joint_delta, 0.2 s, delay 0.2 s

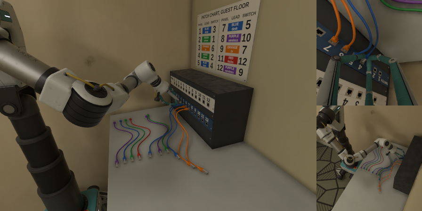R joints 48 17 -75 89 19 -62 -35, 698 82 914, 60 25 -76, -35 94 3, 6, tips 0 -20 198, 4 2 200, -4 2 199. Torso joints 482. Base. Camera 395 -685 1262, 22 89 -40, 96 -27 -6

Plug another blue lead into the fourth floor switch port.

R524479511476568457489510t500510497i482489491m518490491 B500500500
